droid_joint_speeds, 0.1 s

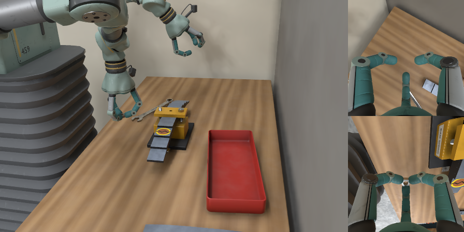R joints 103 2 -118 120 -111 70 -46, 331 28 927, 0 0 -100, 79 -62 0, 13, tips 0 -15 131, 12 8 132, -13 7 132. L joints 93 75 -96 128 -158 95 -1, 496 419 1039, 57 25 -78, 75 -55 37, 41, tips 0 28 133, 25 -14 133, -25 -14 133. Torso joints 412. Base. Camera 698 -824 1368, -21 87 -44, 98 21 -4

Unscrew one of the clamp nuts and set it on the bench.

[-0.33, -0.10, -0.25, -0.20, -0.32, -0.13, 0.13, 1.00, 0.000, 0.000, 0.000, 0.000, 0.000, 0.000, 0.000, 0.000, 0.000, 0.00, 0.00, 0.00, 0.01, 0.00, 0.00, 0.00, 0.71, 0.000, 0.000, 0.000, 0.000, 0.000, 0.000, 0.000, 0.000, 0.000, 0.000, 0.000, 0.000, 0.00]
